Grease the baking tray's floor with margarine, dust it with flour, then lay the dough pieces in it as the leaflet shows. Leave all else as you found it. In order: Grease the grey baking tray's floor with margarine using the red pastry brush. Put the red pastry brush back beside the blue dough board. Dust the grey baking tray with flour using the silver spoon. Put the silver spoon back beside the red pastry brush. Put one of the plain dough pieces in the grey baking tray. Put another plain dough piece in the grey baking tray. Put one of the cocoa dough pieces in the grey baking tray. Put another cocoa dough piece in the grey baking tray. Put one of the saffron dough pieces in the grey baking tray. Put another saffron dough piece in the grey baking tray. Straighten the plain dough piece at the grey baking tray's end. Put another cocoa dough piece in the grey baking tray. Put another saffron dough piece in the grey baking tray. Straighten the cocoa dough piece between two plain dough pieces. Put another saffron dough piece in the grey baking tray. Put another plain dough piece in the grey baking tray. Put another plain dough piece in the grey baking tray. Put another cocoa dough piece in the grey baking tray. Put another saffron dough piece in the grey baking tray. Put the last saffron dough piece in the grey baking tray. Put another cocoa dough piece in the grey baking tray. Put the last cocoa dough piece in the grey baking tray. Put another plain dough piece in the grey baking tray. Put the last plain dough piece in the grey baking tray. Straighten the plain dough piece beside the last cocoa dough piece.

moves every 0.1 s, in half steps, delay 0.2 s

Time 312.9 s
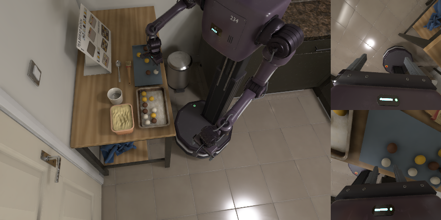C561 R485787492500600500444500583044e536695545 L552777344501600500431500573110e614720408

R503498500
hold
hold
hold
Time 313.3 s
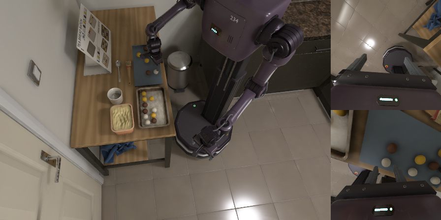C561 R485786492500600500444500583044e536695545 L552778344501600500431500573110e614720408

R504538502
R505574503
R504562502
R501534501
hold
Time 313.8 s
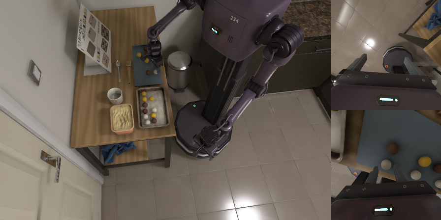C561 R486795493501600500444500583044e536696543 L552778344501600500431500573110e614720408

R503502500
hold
R503498500499500501481
hold
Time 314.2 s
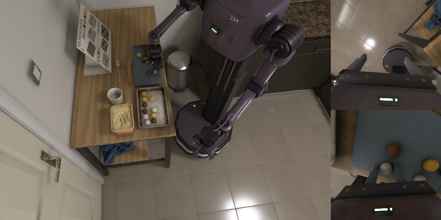C561 R486800493500600500444500583044e535697543 L552778344501600500431500573110e614720408

hold
hold
hold
hold
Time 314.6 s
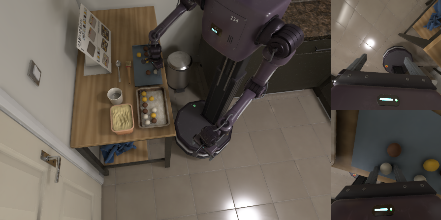C561 R486799493500600499444500583037e536697543 L552778344501600500431500573110e614720408

hold
hold
hold
R503464500
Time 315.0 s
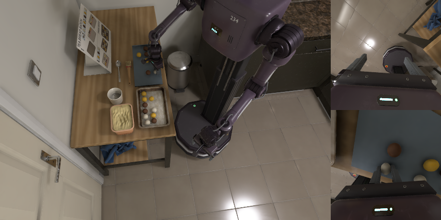C561 R486799493500600500444500583027e536697543 L552778344501600500431500573110e614720408

R503432497501502501500
R508438479498514504500
R513460461497526508500
R514482450497530511500
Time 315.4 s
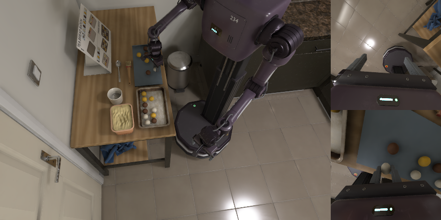C561 R486790492499600500446500584027e537695544 L552777344501600500431500573110e614720408

R514500447495532510500
R512506444495534510500
R508506440497536508500
R505504437497536505500
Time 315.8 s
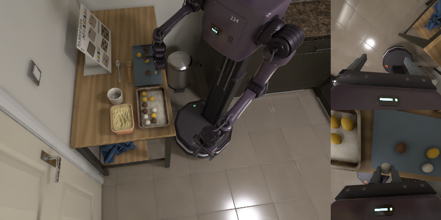C561 R488788481492600498467499594027e544698541 L552778343501600500431500573110e614720408

R502504434496536504500
R498504429497536503500
R497502428499534499500
R496500426497534497500
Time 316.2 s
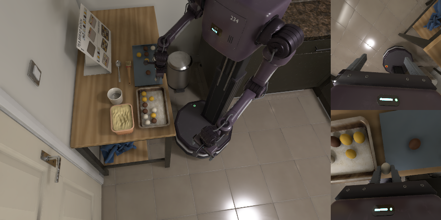C561 R489789466487599498495501600027e546703534 L552778343501600500431500573110e614720408

R493498426497536497500
R492498432499536496500
R491496436499534496500
R489492440497534494500
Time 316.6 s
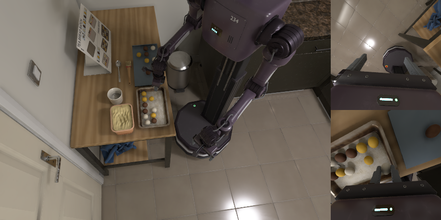C561 R487790450490599500522502597027e545712521 L552778343501600500431500573110e614720408

R487490444497536494500
R489490448497534494500
R490492453497534494500
R490506458496534493500
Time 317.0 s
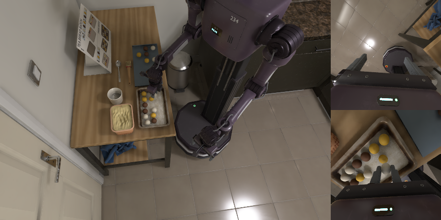C561 R484788437494600501548501588027e543717507 L552778343501600500431500573110e614720408

R491520463497528494500
R494516478499516496500
hold
R503498503499500501500
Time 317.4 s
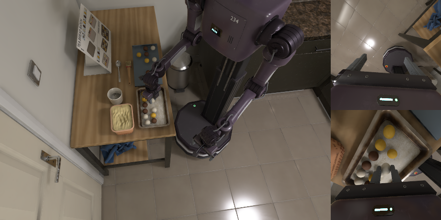C561 R482790427500600500566500575027e540719496 L552778343501600500431500573110e614720408

R503498503
hold
R500498500500500500500
hold
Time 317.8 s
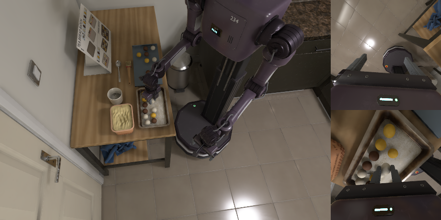C561 R482791427500600500567500574027e540720495 L552777344500600500431500573110e614720408

hold
hold
hold
hold
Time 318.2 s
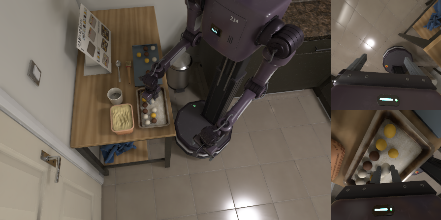C561 R481791427500600500567500574027e540720495 L552778343501600500431500573110e614720408

hold
hold
hold
hold
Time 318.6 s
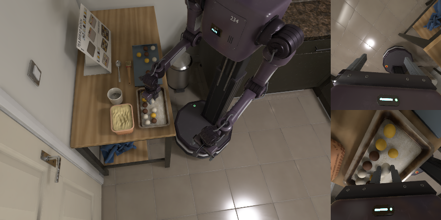C561 R481791427500600500567500574027e540720495 L552778343501600500431500573110e614720408

hold
hold
hold
hold
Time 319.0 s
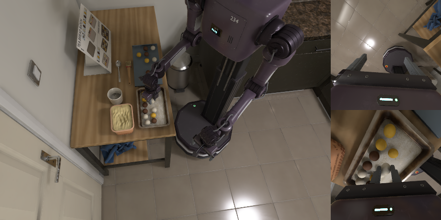C561 R481791427500600500567500574027e540720495 L552778343501600500431500573110e614720408

R501530501
R501556504
R501548504
R499526501500500500510
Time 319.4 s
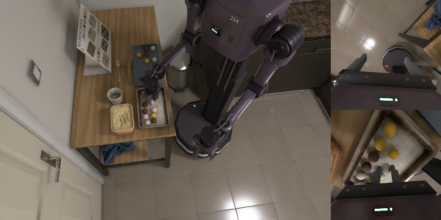C561 R482795427500600500567500574027e539720495 L552778343501600500431500573110e614720408

R500510500
hold
hold
hold
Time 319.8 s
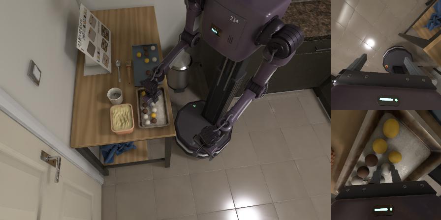C561 R481801427500600500567500574027e537720494 L552778343501600500431500573110e614720408

hold
hold
hold
hold
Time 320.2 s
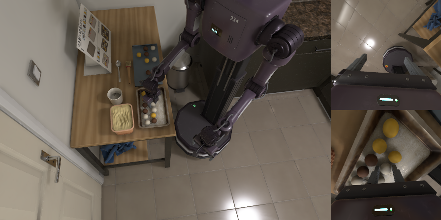C561 R481801427500600500567500574037e538720494 L552778343501600500431500573110e614720408

hold
R501498504
hold
hold
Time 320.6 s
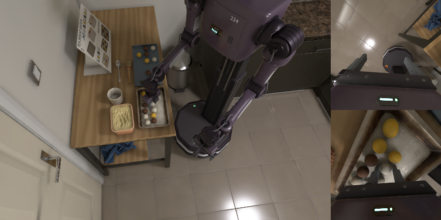C561 R481801427500600500567500574037e538720494 L552778343501600500431500573110e614720408

hold
R500500500
R500498500
R501468501
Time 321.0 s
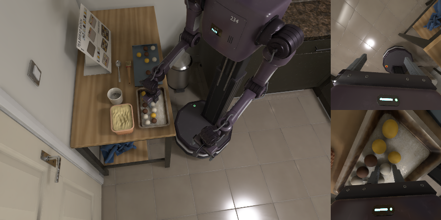C561 R481801428500600500567500574037e538720494 L552778343501600500431500573110e614720408

R501434504
R498428528504500499500
R495438563511500498508
R491456589516500497500
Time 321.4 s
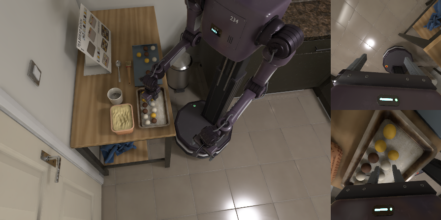C561 R481791429500600500567500574037e540720495 L552778343501600500431500573110e614720408

R489474604517502495500
R486486607516500494500
R483490607513500494500
R482492605512500495500
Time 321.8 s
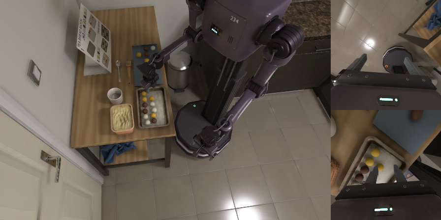C561 R479783449503599512567489573045e544719501 L552778343501600500431500573110e614720408

R479492602509500495500e514498498
R477494604506500492500e511500488
R476496602503500492500e503502489
R475498601502498493500e495502488
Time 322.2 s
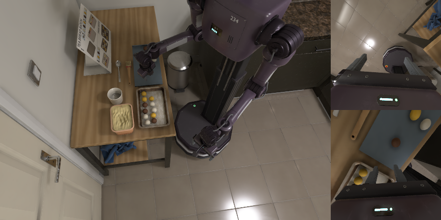C561 R474781472508598519566481572045e549717503 L552778343501600500431500573110e614720408

R475498601502498493500
R476498599500500494500
R478498601497500497500
R480498601494500500500
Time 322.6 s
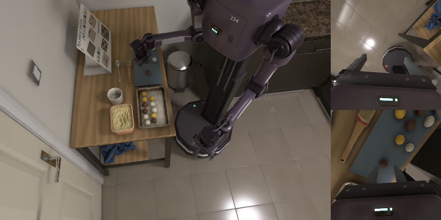C561 R468781494514597519564476573045e549718500 L552778343501600500431500573110e614720408

R486498601494500503500
R490496600493498507500
R493496600491500508500
R496496600488500511500
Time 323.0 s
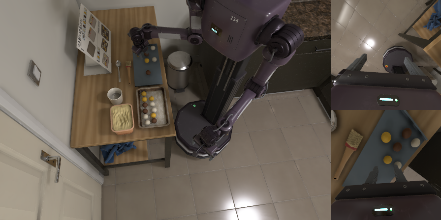C561 R464781517514598515564480574045e545719497 L552778343501600500431500573110e614720408

R502498601486500515500
R505516592486500515500
R506536578488500514500
R504530550494500508500
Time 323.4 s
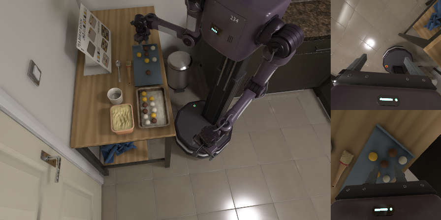C561 R464782539505600504565494575045e539719494 L552778344501600500431500573110e614720408

hold
hold
hold
R503498500
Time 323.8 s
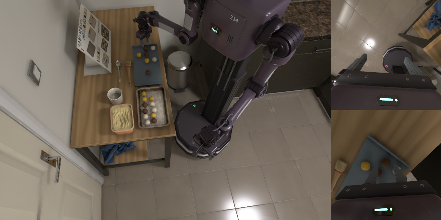C561 R464787548500600500565500576045e534719496 L552777344501600500431500573110e614720408

hold
R501514501
R503550500
R504568499
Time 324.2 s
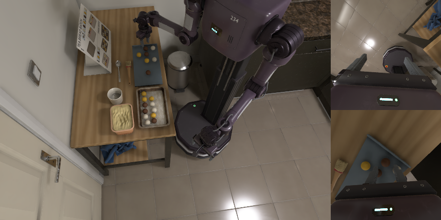C561 R464787548500600500566500576045e535719496 L552778343501600500431500573110e614720408

R501550499
R500526500
hold
R504500499
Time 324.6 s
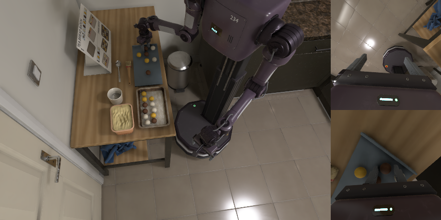C561 R464799547500600500566500575045e536719501 L552777344501600500431500573110e614720408

hold
R503498500499500501481
hold
R501498499500500500500
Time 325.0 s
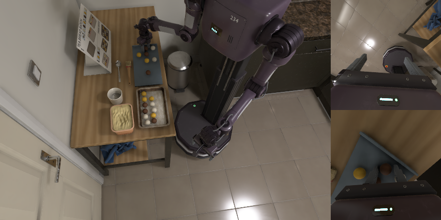C561 R464800547500600500566500576045e536719501 L552778343501600500431500573110e614720408

hold
R503498500
hold
R503498500500500500493
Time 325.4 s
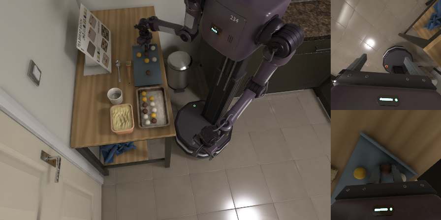C561 R464800547500600500566500575031e535719501 L552778344501600500431500573110e614720408

hold
hold
hold
R503498500500500500490
hold
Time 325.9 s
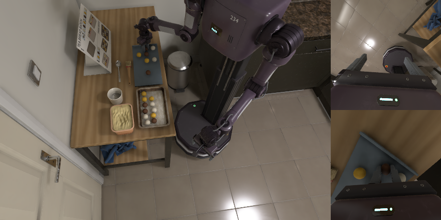C561 R464800547500600500566500575025e535719501 L552778344501600500431500573110e614720408

hold
R503498500500500500503
hold
R503498500500500500524
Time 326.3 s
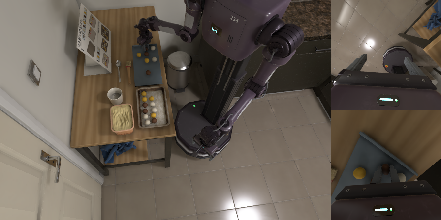C561 R464800547500600500566500575020e535719501 L552778344501600500431500573110e614720408

hold
hold
hold
hold
hold
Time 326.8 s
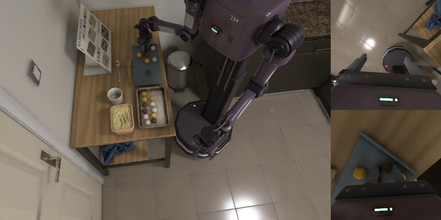C561 R465800547500600500566500575044e535719501 L552778344501600500431500573110e614720408

R501498499500500500497
R501498499500500500496
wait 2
R503498500500500500497
hold
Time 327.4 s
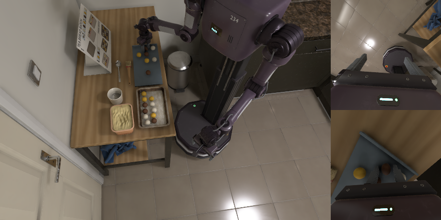C561 R464800547501600500566500575040e535719501 L552778344501600500431500573110e614720408

R503498500500500500497
hold
R501498501500500503497
hold
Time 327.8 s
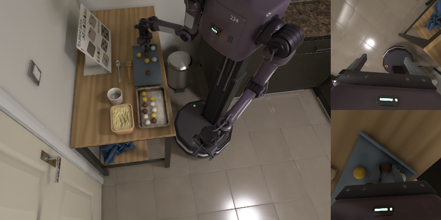C561 R465799547501600500566500575034e535719501 L552778344501600500431500573110e614720408

R503498500500500500497
hold
R503500500500500500497
hold
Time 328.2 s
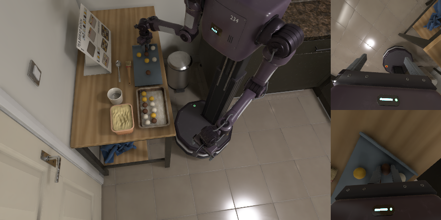C561 R464799547500600500566500575028e535719501 L552778344501600500431500573110e614720408

R503500500500500500497
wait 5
R501500499500500500497
R501500499500500500496
R503500500500500500509
R503496500
R503484500
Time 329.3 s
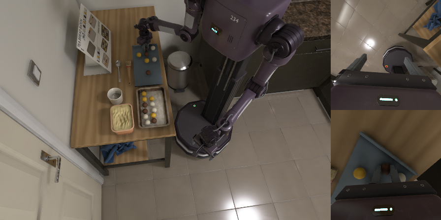C561 R464799547500600500566500575024e535719501 L552778344501600500431500573110e614720408

R500470500500500500497
R501458499500500500509
R503456500
R503472500
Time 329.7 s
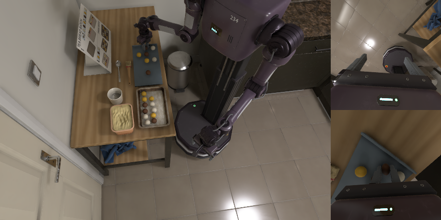C561 R464796547500600500566500575023e535719500 L552778344501600500431500573110e614720408

R503490500500500500497
R501498501500500500496
R501500501500500500509
hold
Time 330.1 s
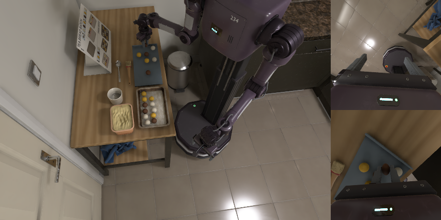C561 R465790547500600500566500575022e535719497 L552778343501600500431500573110e614720408

hold
R501498499500500500497
hold
R503498500
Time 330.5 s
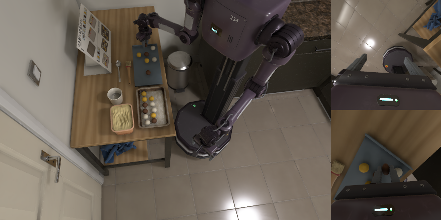C561 R464791547500600500566500575021e535719498 L552777344501600500431500573110e614720408

R503498500499500501509
R503498500499500501509
R503498500500500500509
R504496499
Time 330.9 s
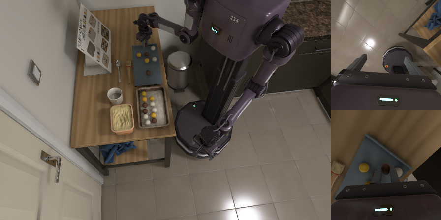C561 R464791547500600500566500575021e535719497 L552778344501600500431500573110e614720408

R504484475506500497500
R506468441512502489500
R507470415516502485500
R511486404516502485500
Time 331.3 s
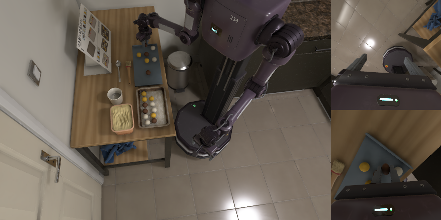C561 R465789545501600501566498575022e536719496 L552777344501600500431500573110e614720408

R513498400513502488500
R513502400510502491500
R515502400507500493500
R517502399506500497500
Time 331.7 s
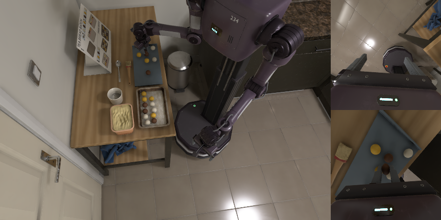C561 R466786525512598514566482573021e546718499 L552778343501600500431500573110e614720408

R518502398503500503500
R520504399498500507500
R521504398495500510500
R521504398494500511500
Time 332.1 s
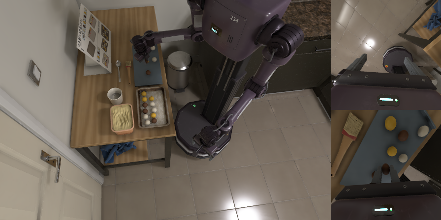C561 R469786502514597519566477572021e550717502 L552778344501600500431500573110e614720408

R522502399492498510500
R521500398490498509500
R520496396488500508500
R518494395485500508500
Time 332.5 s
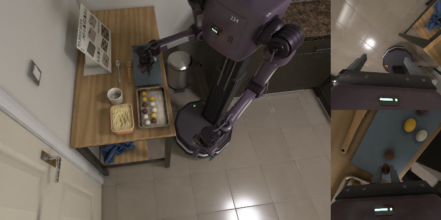C561 R474787479507599515567484573021e552716504 L552778343501600500431500573110e614720408

R517506402484500506500
R516524410484500503500
R512522441489500502500
R504508478
